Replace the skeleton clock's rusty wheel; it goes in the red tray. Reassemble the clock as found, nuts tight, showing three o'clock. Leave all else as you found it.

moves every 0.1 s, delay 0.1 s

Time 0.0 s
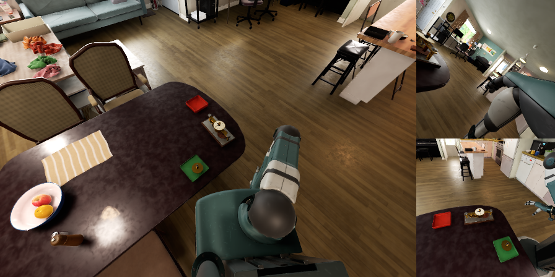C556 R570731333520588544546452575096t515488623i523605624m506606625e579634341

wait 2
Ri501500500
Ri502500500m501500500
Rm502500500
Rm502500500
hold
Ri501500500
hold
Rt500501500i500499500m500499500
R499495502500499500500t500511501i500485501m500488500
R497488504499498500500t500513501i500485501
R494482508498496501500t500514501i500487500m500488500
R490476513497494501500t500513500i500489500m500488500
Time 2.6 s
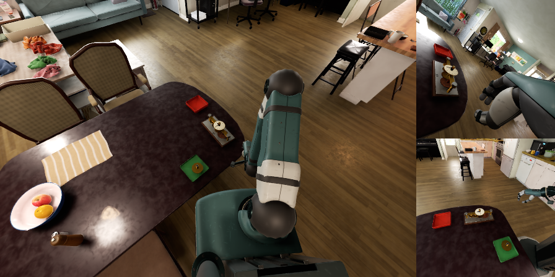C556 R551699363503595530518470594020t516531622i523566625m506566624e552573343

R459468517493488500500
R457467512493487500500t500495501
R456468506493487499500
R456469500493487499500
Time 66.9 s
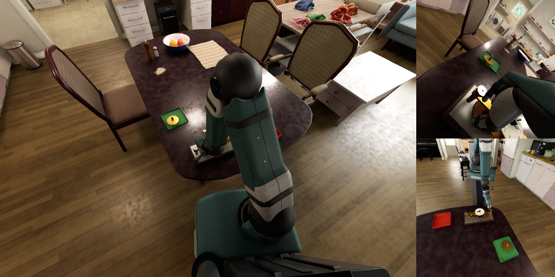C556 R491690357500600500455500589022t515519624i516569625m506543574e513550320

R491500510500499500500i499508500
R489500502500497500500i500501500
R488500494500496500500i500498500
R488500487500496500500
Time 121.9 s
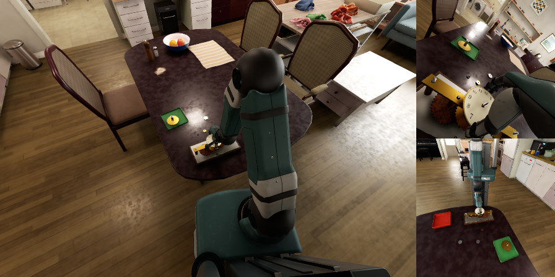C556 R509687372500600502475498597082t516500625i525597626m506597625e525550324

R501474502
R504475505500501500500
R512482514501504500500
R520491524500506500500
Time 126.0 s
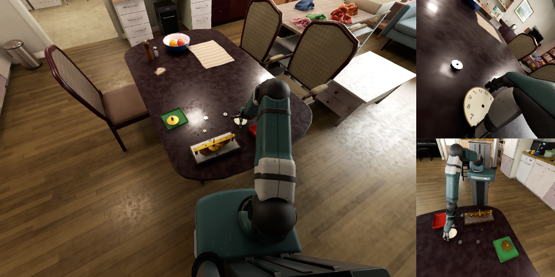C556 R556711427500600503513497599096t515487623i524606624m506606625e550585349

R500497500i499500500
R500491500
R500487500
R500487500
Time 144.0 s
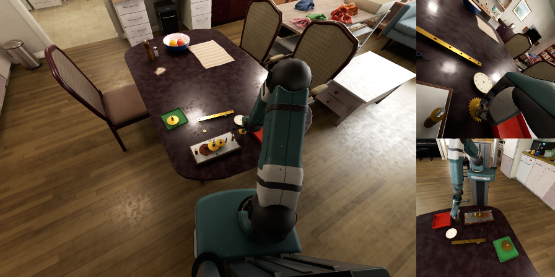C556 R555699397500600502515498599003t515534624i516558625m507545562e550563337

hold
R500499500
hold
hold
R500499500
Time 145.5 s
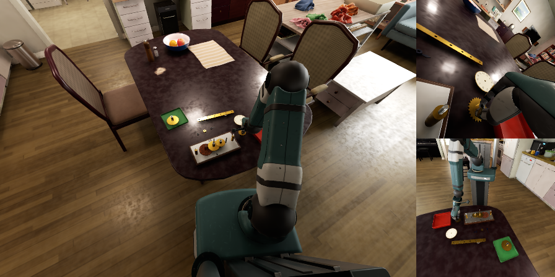C556 R555701397500600503515497599003t515534624i516558625m507545562e550566339

hold
hold
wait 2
R501501500
hold
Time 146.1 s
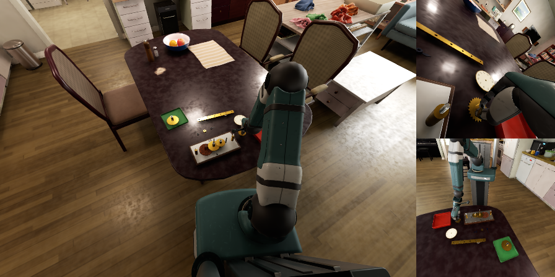C556 R555702397500600503515497599003t515534624i516558625m507545562e550567340

hold
hold
R500501499t501508498i501492498
Rt500501500i500499500
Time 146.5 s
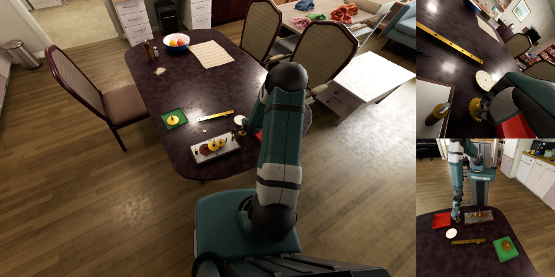C556 R555702397500600503515497599003t515534624i516558625m507545562e550567340

Rt500498500i500502500
Rt500496500i499504500
Rt500492499i499510499m500500502
Rt500491500m500497504
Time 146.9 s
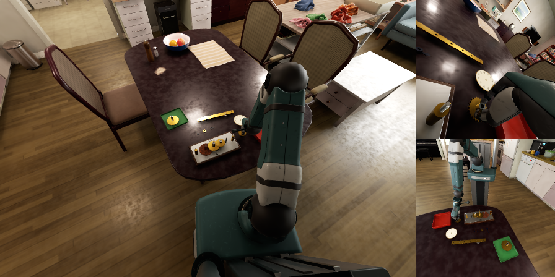C556 R555702397500600503515497599008t515531624i515561626m507545562e550567340

Rt500491500i500506500m500499507
Rt500498500i500501500m500500504
R500495500t500501500m500500503
R500487500t500503500m500501504
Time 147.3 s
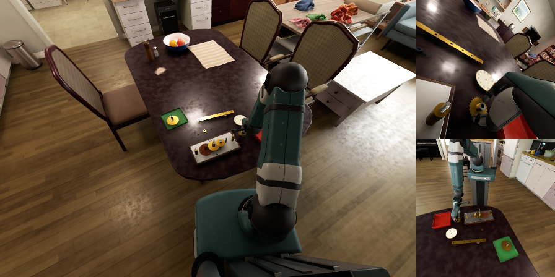C556 R555702397500600503515497599019t515523624i515569625m507543568e550567340

R498479499
R495473497500499500500m500501503
R487469493500497500500m500500502
R475469486499494500500
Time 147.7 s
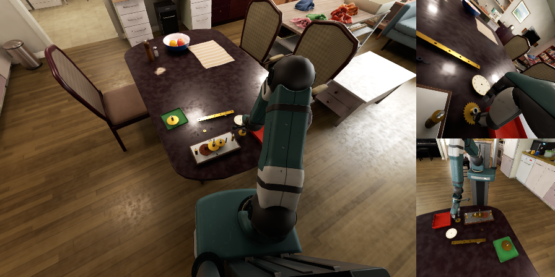C556 R553693396500600503514497599016t515525624i515569625m507544572e549560335

R465474479499492500500m500500502
R458481475500491500500
R455489474500490500500
R454496475500489500500
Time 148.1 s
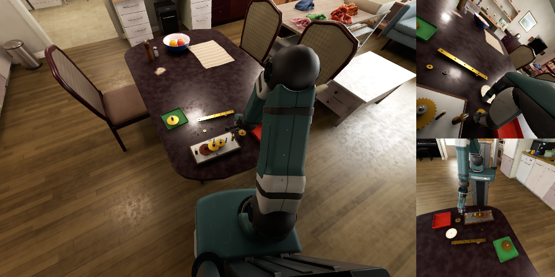C556 R538682387500600503502497600016t515525624i515569625m507544574e542550326

R458504477499490500500
R464511481499491500500
R474515486500493500500
R483517492500496501500
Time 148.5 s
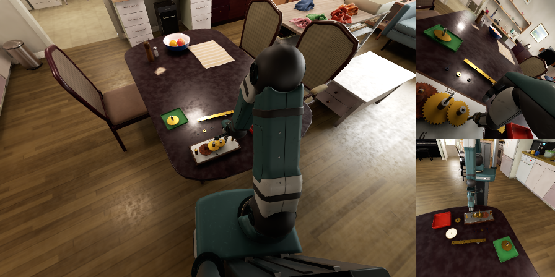C556 R522685379500600502487498599016t515525624i515568625m507544574e534548324

R491514495
R496507498
hold
hold
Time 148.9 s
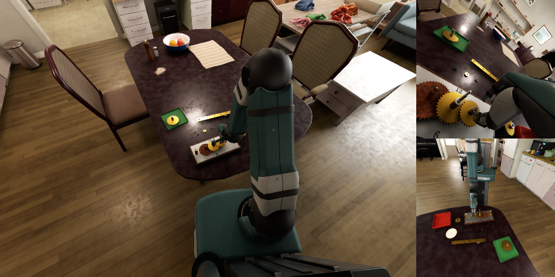C556 R519689377499600502485498599016t515525624i515568625m507544574e531552327

hold
R500506500
R500513500
R499515500500499500500
R499512500
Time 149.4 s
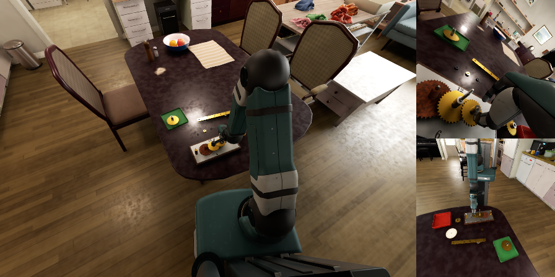C556 R519692377499600502485498599016t515525624i515568625m507544574e530554330

R500507499
R501502500
hold
R500500500500500500500
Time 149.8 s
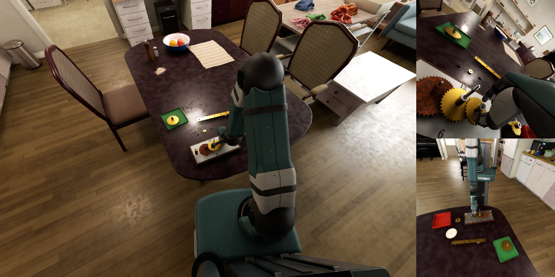C556 R519695377500600502484498599016t515525624i515568625m507544574e530557332

Rt500504500i500496500
hold
Rt500504500i500496500
Rt500504500i500495500
hold
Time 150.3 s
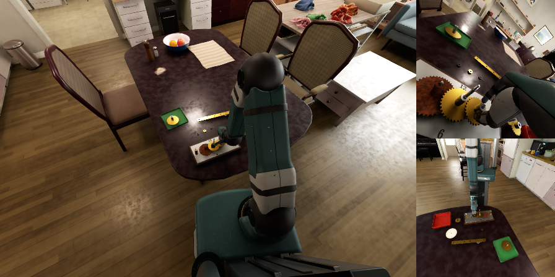C556 R519695377500600502484498599011t515529624i515565625m507544574e530557332

Rt500503500i501495500
Rt500504500i501495500
Ri501495500
Rt500502499i500497499
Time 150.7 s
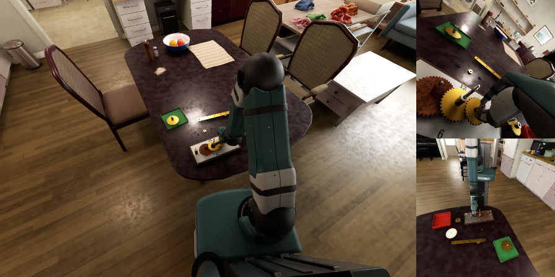C556 R519695377500600502484498599005t515532624i516560626m507544574e530557332

Rt501508498i501492497m500500498
Rt502514496i502487495m500500497
Rt502515495i503486495
R500498500t502516495i503485495m500500497
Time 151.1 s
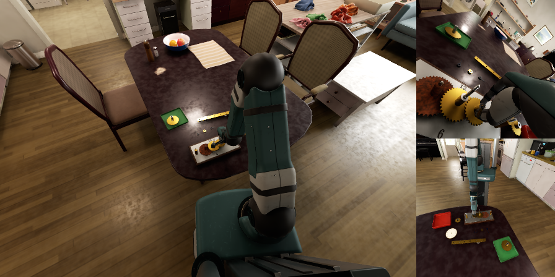C556 R519696377500600502484498599003t515533624i516558625m507544573e530557332

R500491500m500500497
R500484500m500500497
R500478500m500500497
R500474500
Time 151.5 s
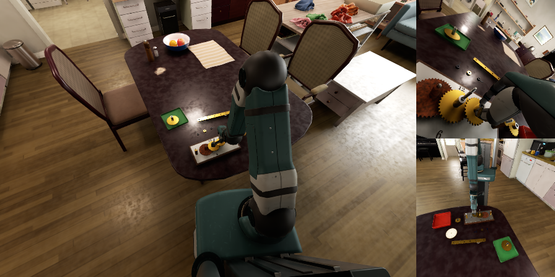C556 R519692377500600502484498599002t515534624i517558626m507544569e530554330

R500472500m500500497
R501473501
R502477509500501500500m500500497
R503484519500502500500
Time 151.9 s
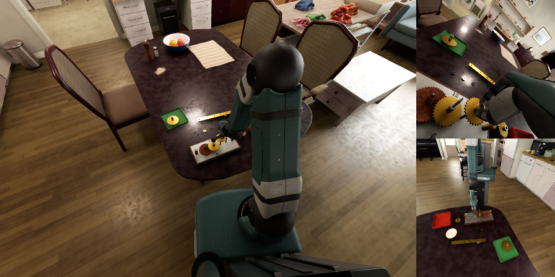C556 R519681377500600502484498599002t515534624i517558626m507544566e532545320

R506498531500502500500
R508510540500503500500t503515495i501485494m500501498
R509518545500504500500
R509522545501503500500
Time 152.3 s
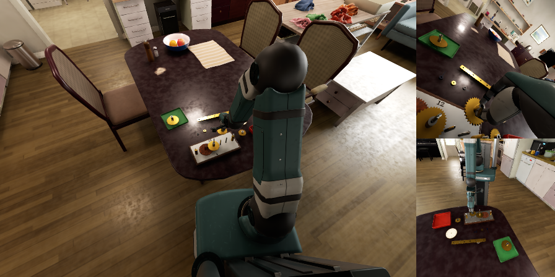C556 R521679389500600502488498599003t515534624i517558626m507544564e533547323

R509524543501503500500
R509525540
R508523533500502500500
R506521526501502500500
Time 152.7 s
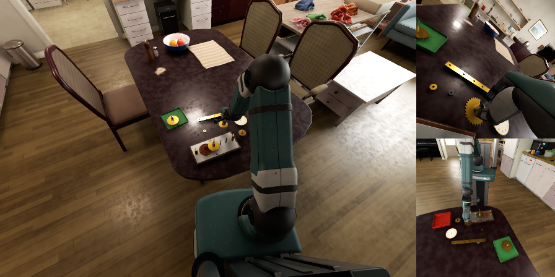C556 R525689407500600502492498600003t516534624i516558625m507545562e535560335

R504518518
R503515512
R502508505
R501502501
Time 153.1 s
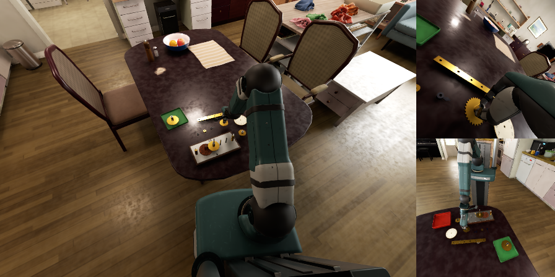C556 R527698416500600502494498600003t516534624i516558625m507545562e535569342

hold
R500500500
R500501500
R500505500
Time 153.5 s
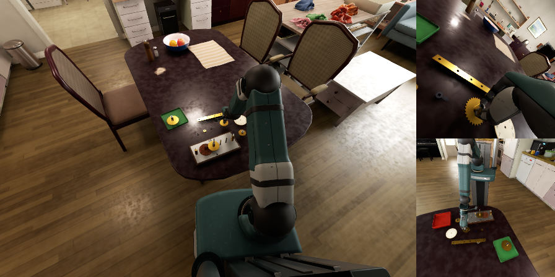C556 R527698416500600503494497600003t516534624i516558625m507545562e535570342

R500509500
R500509501
R500506500
R500502500
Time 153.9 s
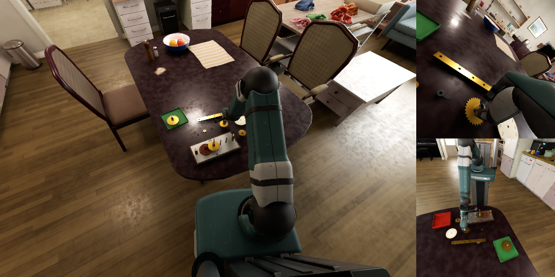C556 R527702416500600503494497600003t516534624i516558625m507545562e535573344

hold
hold
Rt501508498i501493498
Rt500501500i500500501
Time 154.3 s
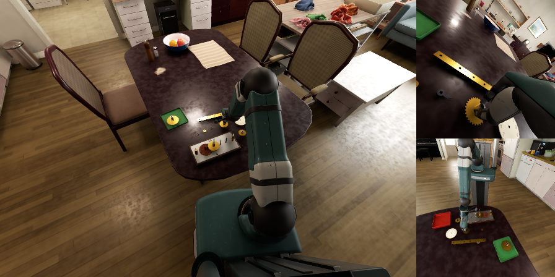C556 R527702417500600503494497600003t516534624i516558625m507545562e535573344

Rt500498500i500502500
Rt500496500i500504500
Rt500491500i499509499m500500502
Ri499509499m500497504
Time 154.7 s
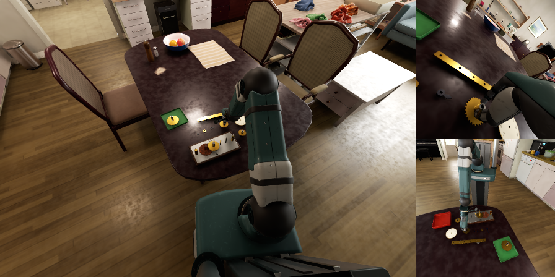C556 R527702416500600503494497600008t515531624i516562626m507545562e535573344

Rt500496500i500505500m500500505
Rm499499507
R500496500m499500506
R500489500m500500502
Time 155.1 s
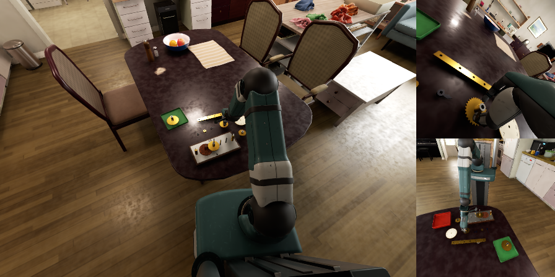C556 R527702416500600503494497600016t515525624i515569626m506544569e535573344

R499482497m500500502
R498477493500501501500m500500502
R495475486500502502500
R491474476500502503500m500500502
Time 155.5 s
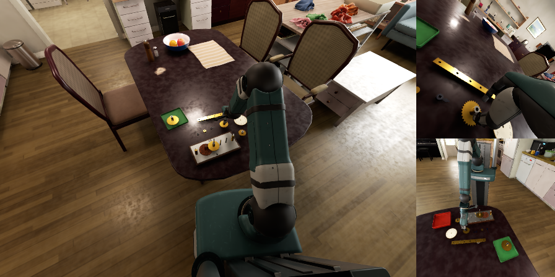C556 R526694415499600503495497600016t515525624i516569626m506543572e535567341

R487475467500503505500
R486476462500504506500
R484479459499503506500
R483481458499503506500
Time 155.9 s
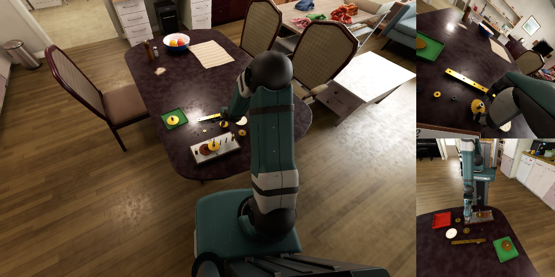C556 R521683400492600504500496600016t515525624i516569626m506543574e534555331

R484484458499503506500
R484488459499502506500
R485492463499502505500
R487497469499501505500
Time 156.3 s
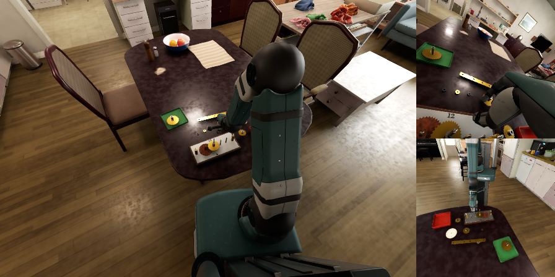C556 R514677383483598504503496600016t515525624i516569626m506543574e531546320

R489502476499501504500
R492508483
R495509490500500502500
R498505496500500501500
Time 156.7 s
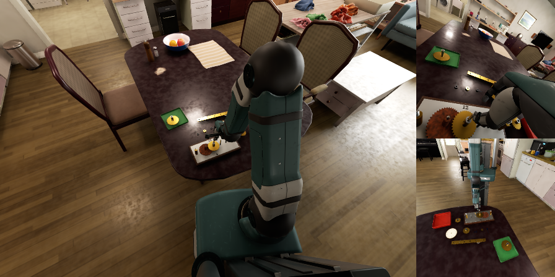C556 R510678373479598504505497600016t515525624i516569626m506543574e529544318

hold
hold
hold
R500510500
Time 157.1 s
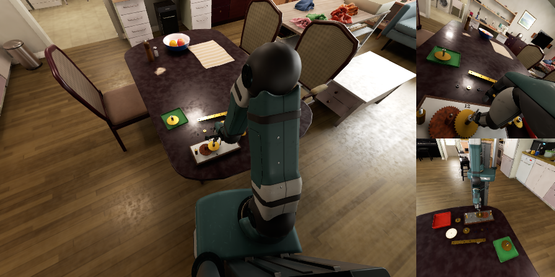C556 R509679373478597504505497600016t515525624i516569626m506543574e528545318

R500519500
R500523500
R500521500
R500519500
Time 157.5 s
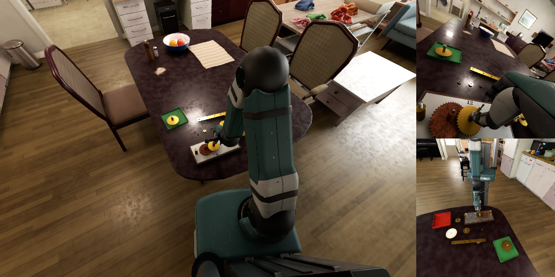C556 R509687372478598503505498600016t515525624i516569626m506543574e527549324

R500518500
R500517500
R500514500
R500508500
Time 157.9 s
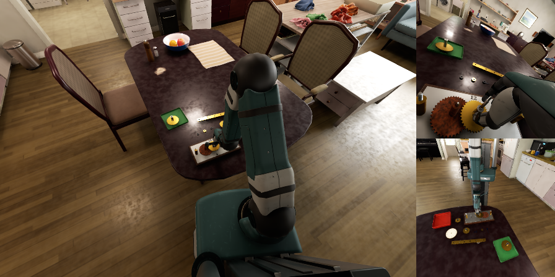C556 R509694373478597503505498600016t515525624i516569626m506543574e525556331

hold
hold
hold
Rt500505500i500494500
hold
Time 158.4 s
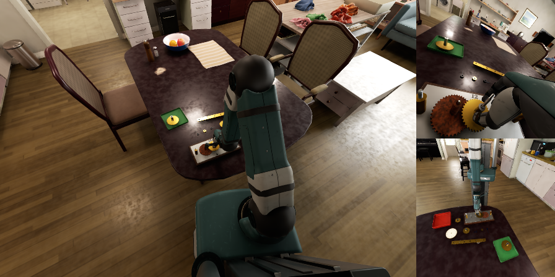C556 R509695373478597504505497600016t515525624i516568626m506543574e525558332

Rt500505500i500494500
Rt500505500i500494500
Ri500494500
Rt500504500i501493500
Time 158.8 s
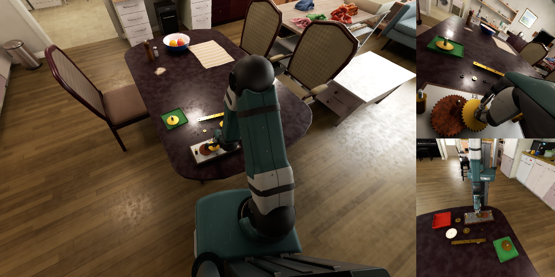C556 R509695373478597504505497600006t515531625i516561626m506543574e525558332

Rt500501499i501497499
Rt500507498i501492497
Rt501513496i502487495m500500497
Rt501517495i502484494
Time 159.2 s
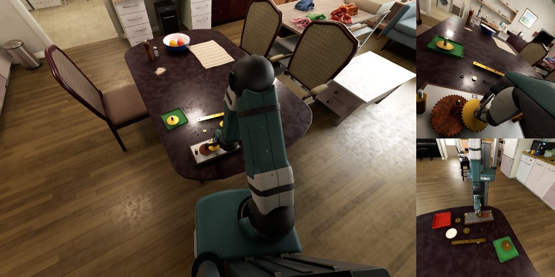C556 R509695373478597504505497600004t515532624i516558626m506543574e525558332

R500495500m500500497
R500488500m500500497
R500481500m500500497
R501476500t502516494m500500497
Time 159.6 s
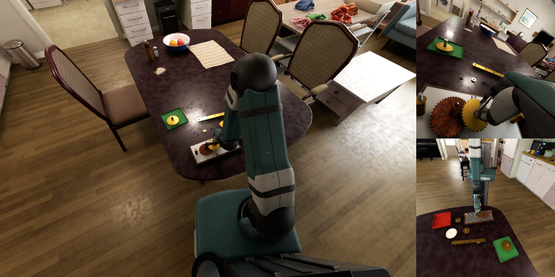C556 R509692373478597504505497600003t515533624i516557626m506543570e525556331

R501474499
R500474499m500500497
R500474500
R500473500
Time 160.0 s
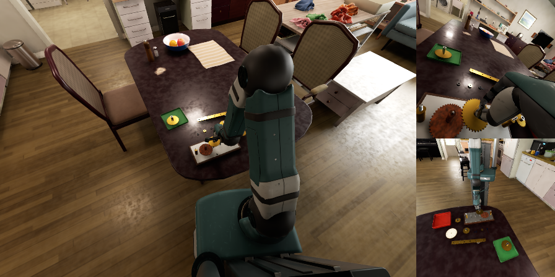C556 R509682373478597504505497600002t515533624i516557626m506544566e528547322

R500473500i503484494m500500497
R500474500
R494478503500499500500
R485485507500497500500t502516495m500501499
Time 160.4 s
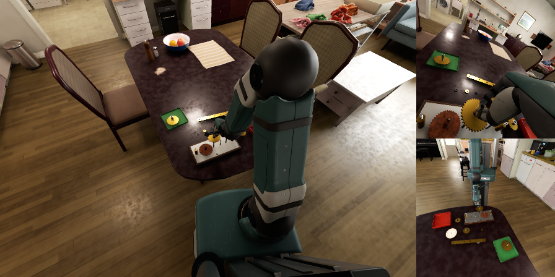C556 R509670373478597504505497600002t515533624i516558626m507544563e530540311

R475497512500495500500
R467509516500493500500
R463519518500492500500
R460524518500493500500
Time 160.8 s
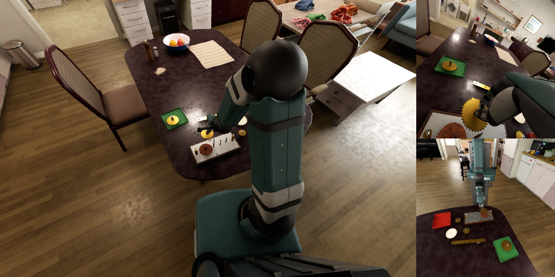C556 R498671378478598502496498600003t515533624i516558626m507545563e527540312

R460527518500493501500
R461528518500494501500
R464529516500494500500
R467529515501495500500t503516495
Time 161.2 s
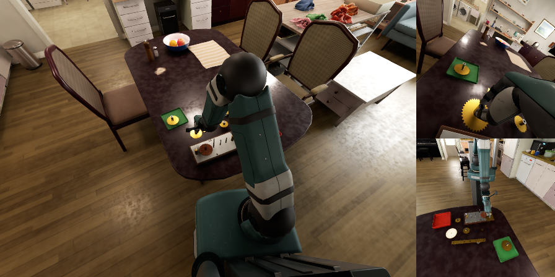C556 R482683386478598499487498599003t515533624i516558626m507545563e517552323

R471526513501496501500
R476523510500497501500
R483521507500498500500
R489518505
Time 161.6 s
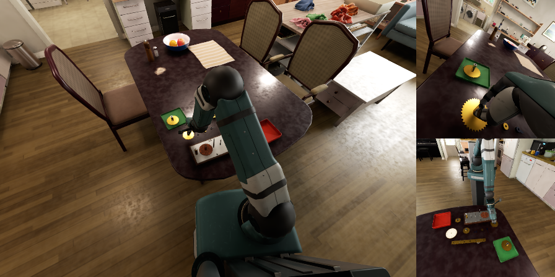C556 R470694392478598497481498598003t516533624i516558626m507545563e509563331

R494512503501499501500
hold
hold
R501499499500500500500
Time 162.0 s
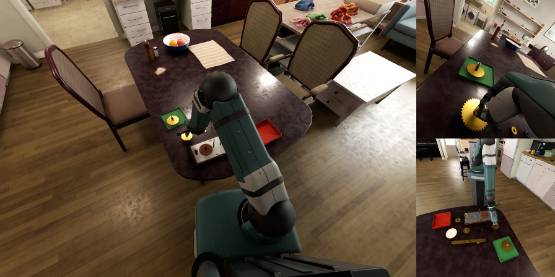C556 R468698393478597498480497598003t516533624i516558626m507545563e506569333

hold
R500499500
hold
hold
R500499500
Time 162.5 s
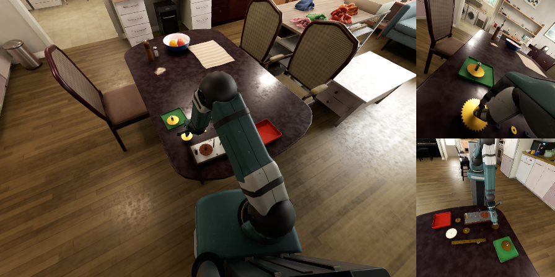C556 R468698393478598498480498598003t516533624i516558626m507545563e506569333

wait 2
R500504501
R500509501
R501509500
R501506500
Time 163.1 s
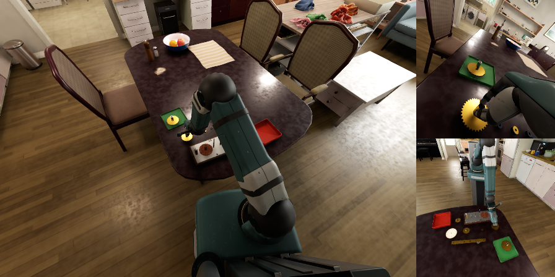C556 R468701393478598498480498598003t516533624i516558626m507545563e506570334

hold
hold
hold
R500500499t502508498i501492497
